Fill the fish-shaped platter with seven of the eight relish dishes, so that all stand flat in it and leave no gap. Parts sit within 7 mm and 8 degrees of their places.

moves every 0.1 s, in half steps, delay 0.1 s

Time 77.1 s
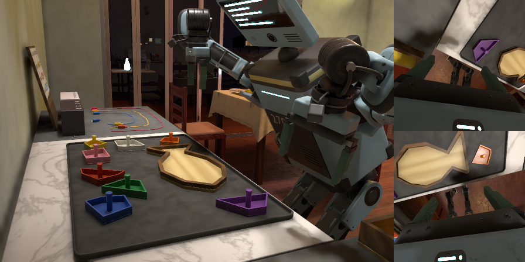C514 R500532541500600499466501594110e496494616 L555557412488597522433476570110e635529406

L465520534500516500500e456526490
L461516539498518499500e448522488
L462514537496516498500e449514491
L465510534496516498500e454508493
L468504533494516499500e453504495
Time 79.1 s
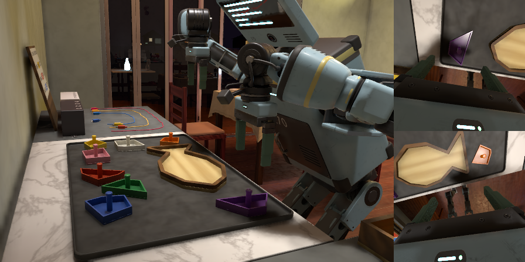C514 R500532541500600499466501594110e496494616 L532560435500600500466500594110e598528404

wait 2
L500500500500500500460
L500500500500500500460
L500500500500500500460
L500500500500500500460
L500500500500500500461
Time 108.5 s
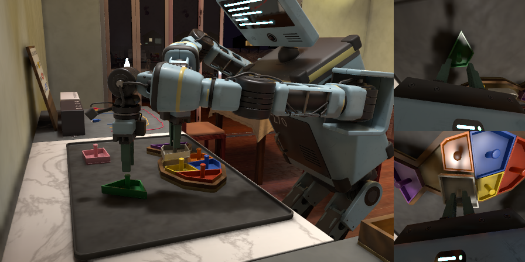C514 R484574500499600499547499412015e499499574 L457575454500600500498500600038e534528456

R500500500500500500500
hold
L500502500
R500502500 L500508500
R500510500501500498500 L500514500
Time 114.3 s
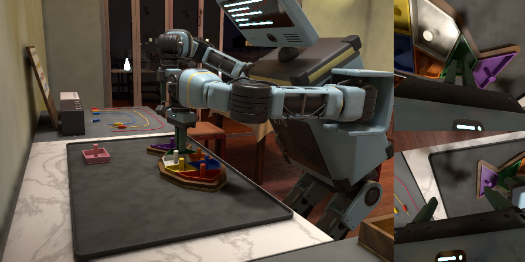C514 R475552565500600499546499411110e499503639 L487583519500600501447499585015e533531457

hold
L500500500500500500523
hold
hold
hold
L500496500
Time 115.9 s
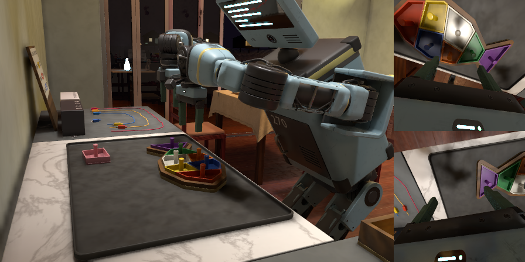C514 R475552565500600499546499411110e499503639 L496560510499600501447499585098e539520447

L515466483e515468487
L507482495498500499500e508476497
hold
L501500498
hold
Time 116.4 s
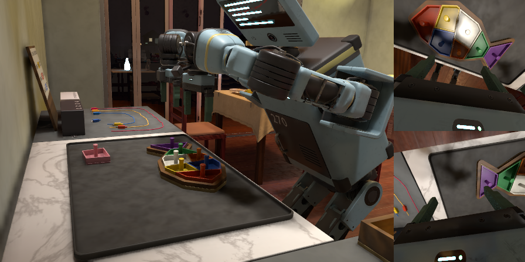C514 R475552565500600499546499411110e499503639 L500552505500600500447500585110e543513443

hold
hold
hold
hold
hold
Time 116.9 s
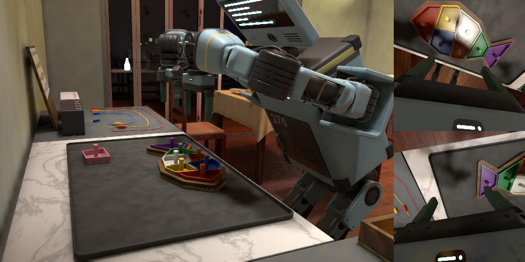C514 R475552565500600499546499411110e499503639 L500552505500600500447500585110e543513443

hold
hold
hold
hold
hold
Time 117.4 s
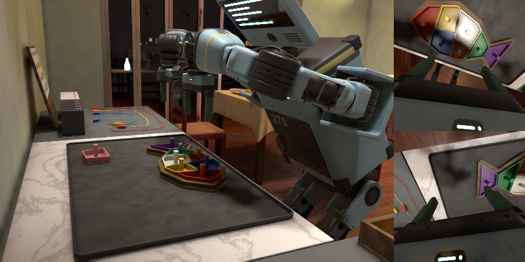C514 R475552565500600499546499411110e499503639 L500552505500600500447500585110e543513443

done
